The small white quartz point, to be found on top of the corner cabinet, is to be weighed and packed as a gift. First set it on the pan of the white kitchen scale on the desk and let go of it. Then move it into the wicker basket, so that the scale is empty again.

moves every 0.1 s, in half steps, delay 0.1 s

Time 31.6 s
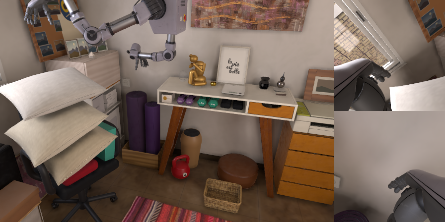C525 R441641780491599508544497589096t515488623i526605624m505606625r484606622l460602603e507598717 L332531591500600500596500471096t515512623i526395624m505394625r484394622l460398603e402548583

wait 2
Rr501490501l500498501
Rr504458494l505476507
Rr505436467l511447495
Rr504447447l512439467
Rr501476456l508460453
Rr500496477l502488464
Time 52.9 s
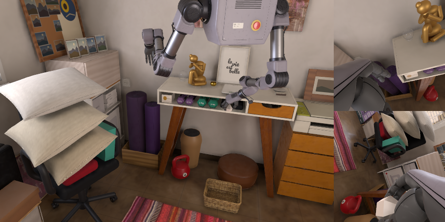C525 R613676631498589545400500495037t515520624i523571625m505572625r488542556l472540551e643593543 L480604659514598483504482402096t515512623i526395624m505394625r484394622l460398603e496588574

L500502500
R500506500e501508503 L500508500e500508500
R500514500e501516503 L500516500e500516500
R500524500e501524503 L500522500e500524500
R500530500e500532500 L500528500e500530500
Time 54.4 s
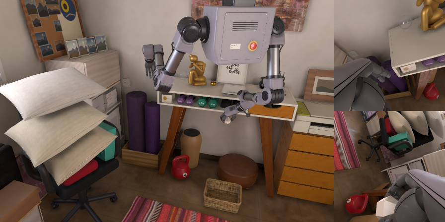C525 R613703631497589545400500495037t515520624i523571625m505572625r488542556l472540551e643619544 L480630659514598483504483402096t515512623i526395624m505394625r484394622l460398603e497614574

R500542500e502542501 L500542500e500542500
R500540500e500540500 L500540500e500542500
R500542500e502542501 L500542500e500542500
R500542500e500544500 L500544500e500544500
R500544500e502544501 L500546500e501544498
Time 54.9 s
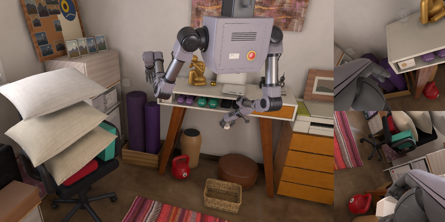C525 R613714631497589545400500495037t515520624i523571625m505572625r488542556l472540551e643630544 L480642659514598483504482402096t515512623i526395624m505394625r484394622l460398603e497625574

R500542500e502542501 L500542500e500542500
R500540500e500542500 L500540500e500542500
R500540500e500542500 L500540500e500542500
R500540500e500542500 L500540500e500542500
R500542500e502542501 L500542500e500542500
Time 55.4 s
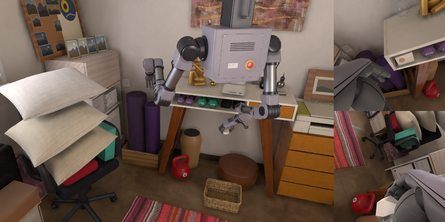C525 R613724631497589545400500495037t515520624i523571625m505572625r488542556l472540551e643639544 L480652659514598483504482402096t515512623i526395624m505394625r484394622l460398603e497634574

R500540500e500542500 L500542500e500542500
R500540500e500542500 L500542500e500542500
R500544500e500544500 L500544500e500544500
R500546500e502546501 L500544500e500546500
R500542500e500544500 L502542501e500544500
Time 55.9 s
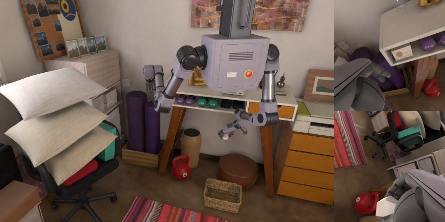C525 R613736631497589545400500495037t515520624i523571625m505572625r488542556l472540551e643652544 L480664659514598483504482402096t515512623i526395624m505394625r484394622l460398603e497647574

R500540500e500542500 L500540500e500542500
R500542500e500542500 L500542500e500542500
R500542500e500542500 L500542500e500542500
R500540500e500542500 L500542500e500542500
R500540500e500542500 L500542500e500542500
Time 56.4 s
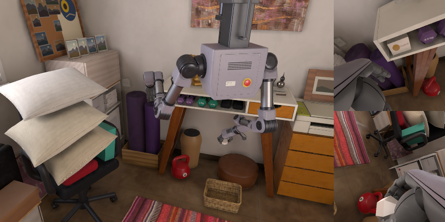C525 R613747631498589545400500495037t515520624i523571625m505572625r488542556l472540551e643663544 L481675659514598483504482402096t515512623i526395624m505394625r484394622l460398603e497658574

R500542500e500542500 L500542500e500542500
R500542500e500542500 L500542500e500542500
R500536500e501540498 L500536500e499540502
R500532500e500540496 L500532500e498540504
R500522500e500532496 L500522500e498530504
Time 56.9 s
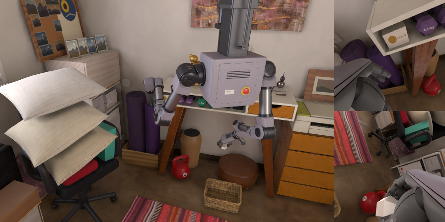C525 R613757631498589545400500495037t515520624i523571625m505572625r488542556l472540551e643674543 L481685659514598483504482402096t515512623i526395624m505394625r484394622l460398603e496669574

R500514500e501520498 L500514500e499518502
L499506502
hold
hold
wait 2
R500504500 L500504500
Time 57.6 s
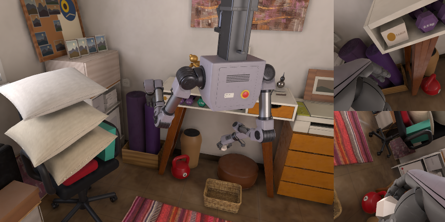C525 R613759631498589545400500495037t515520624i523571625m505572625r488542556l472540551e643676543 L480687659514598483504482402096t515512623i526395624m505394625r484394622l460398603e496671574

R500510500e500512500 L500510500e500512500
R500518500e500520500 L500518500e500520500
R501526498e500528500 L500526500e500528500
R501532498e500534500 L500532500e500534500
R500540500e500542500 L500540500e500542500
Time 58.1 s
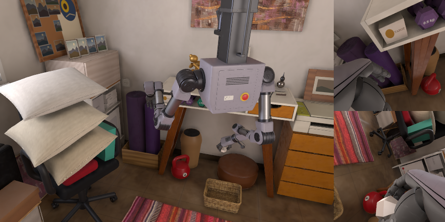C525 R613764631498589545400500495037t515520624i523571625m505572625r488542556l472540551e643680543 L480692659514598483504483402096t515512623i526395624m505394625r484394622l460398603e496675574

R500548500e501546503 L500548500e501546498
R500552500e500544504 L500552500e502546496
R500552500e500544504 L500554500e503546495
R500544500e501542503 L500546500e501544498
R500542500e500544500 L500542500e500544500
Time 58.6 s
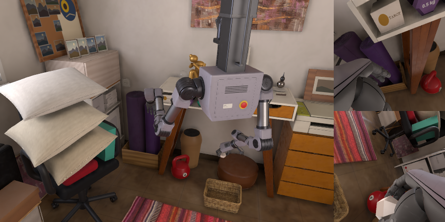C525 R613778631497589545400500495037t515520624i523571625m505572625r488542556l472540551e643694544 L480706659514598483504482402096t515512623i526395624m505394625r484394622l460398603e497689574

R500544500e501544503 L500544500e500544500
R500546500e501544503 L500546500e501544498
R500542500e499542502 L500542500e501542498
R500540500e500542500 L500540500e500542500
R500540500e500542500 L500542500e500542500
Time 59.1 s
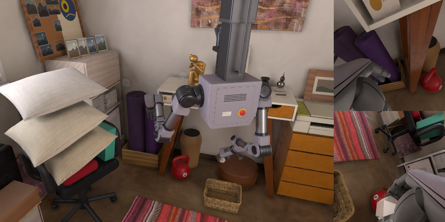C525 R613789631497589545400500495037t515520624i523571625m505572625r488542556l472540551e643705544 L480717659514598483504482402096t515512623i526395624m505394625r484394622l460398603e497700574

R500540500e500542500 L500540500e500542500
R500542500e500544500 L500542500e500544500
R500542500e499544502 L500542500e500544500
R500544500e500544500 L500544500e500544500
R500540500e500542500 L500542500e500542500
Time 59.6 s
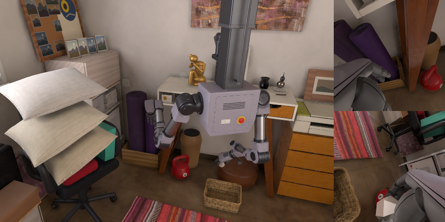C525 R613800631498589545400500495037t515520624i523571625m505572625r488542556l472540551e643716544 L480728659514598483504482402096t515512623i526395624m505394625r484394622l460398603e496711574

R500542500e501542503 L500542500e501542498
R500544500e501542503 L500544500e501542498
R500540500e499542502 L500542500e500542500
R500538500e500542500 L500538500e500542500
R500542500e500544500 L500542500e500544500
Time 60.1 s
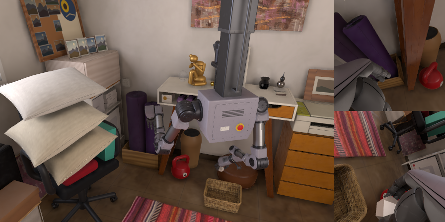C525 R613811631497589545400500495037t515520624i523571625m505572625r488542556l472540551e643727544 L480739659514598483504482402096t515512623i526395624m505394625r484394622l460398603e496722574

R500544500e501544503 L500544500e501544498
R500542500e500544500 L500544500e500544500
R500540500e500544500 L502540501e500544500
R500544500e500544500 L500542500e500544500
R500546500e501544503 L500546500e501544498
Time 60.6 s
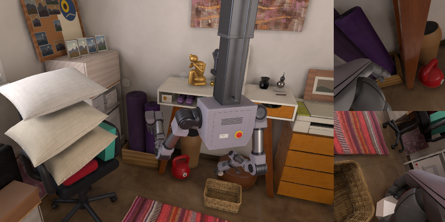C525 R613822631497589545400500495037t515520624i523571625m505572625r488542556l472540551e643739543 L481750659514598483504483402096t515512623i526395624m505394625r484394622l460398603e497734574

R500542500e502544501 L500544500e501544498
R500540500e500542500 L500542500e500542500
R500542500e500542500 L500542500e500542500
R500542500e500542500 L500542500e500542500
R500542500e500542500 L500542500e500542500
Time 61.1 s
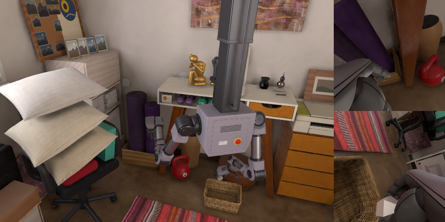C525 R613834631497589545400500495037t515520624i523571625m505572625r488542556l472540551e643750544 L480762659514598483504482402096t515512623i526395624m505394625r484394622l460398603e497745574

R500540500e500542500 L500540500e500542500
R500534500e501540498 L500534500e499540502
R500528500e500540496 L500528500e496538503
R500520500e500528496 L500520500e498528504
R500512500e500514500 L499512502e499514502
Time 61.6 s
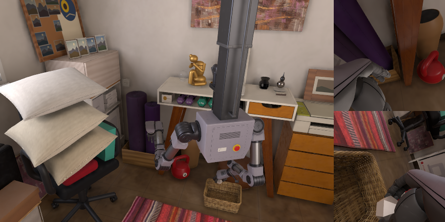C525 R613842631498589545400500495037t515520624i523571625m505572625r488542556l472540551e643760543 L481770659514598483504482402096t515512623i526395624m505394625r484394622l460398603e496755574

L499504502
hold
hold
Rt500516497m500491498r500501499l500501499
hold
R500506500
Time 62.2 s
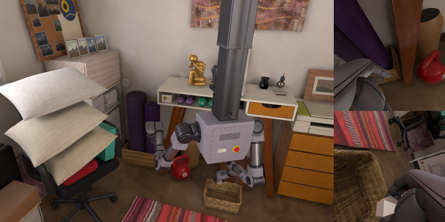C525 R613843631498589545400500495037t514520624i523571625m505572625r488543556l472540551e643760543 L480771659514598483504482402096t515512623i526395624m505394625r484394622l460398603e496755574

R499522497
R499544497
R498572499
R498592499
R500604500
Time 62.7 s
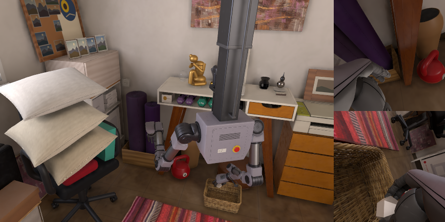C525 R612857631497589545400500495037t514520624i523571625m505572625r488543555l472541550e642762550 L481771659514598483504482402096t515512623i526395624m505394625r484394622l460398603e496755574

R501602498
R501590498
R501572498
R501550498
R501530498t502517497
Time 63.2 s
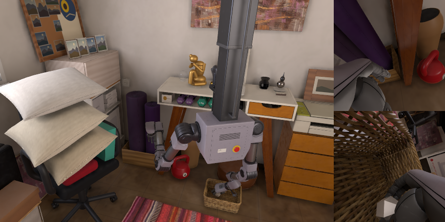C525 R613878631498589546400500495037t514520624i523571625m505572625r488543555l472541550e641765570 L480771659514598483504483402096t515512623i526395624m505394625r484394622l460398603e496755574

R499516497
Rt502511498i500495499m500494498
R501504498t500503500i500499500m500499500
Rt499500500i500501500m500501500
Rt499499500
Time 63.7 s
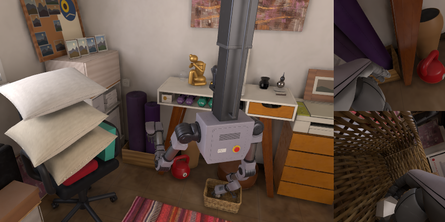C525 R613880630498589545400500495039t514518624i523572625m505573626r488543555l472541550e640765573 L480771659514598483504482402096t515512623i526395624m505394625r484394622l460398603e496755574

Ri500501500m500501500
Rt500499500i500501500m500501500
Rt500497500i500504500m500504500
Rt501493500i501507500m500507500r500498504l500498503
R500496500t501490499i501510500m500510499r500497506l501497505
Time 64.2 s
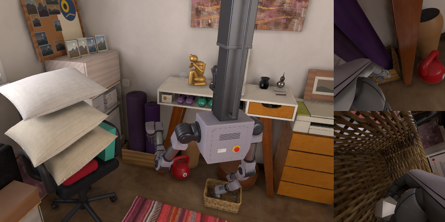C525 R613880630498589545400500495045t514516624i523575625m505576626r488543556l472540550e640765573 L480771659514598483504482402096t515512623i526395624m505394625r484394622l460398603e496755574

R500484500t501490500i501511501m500510500r500497507l501498506
R498468499t501494500i501508500r500499506l500499505
R499444497m500503500r500500504l500500504
R500422496r500500503
R500406496500500500500
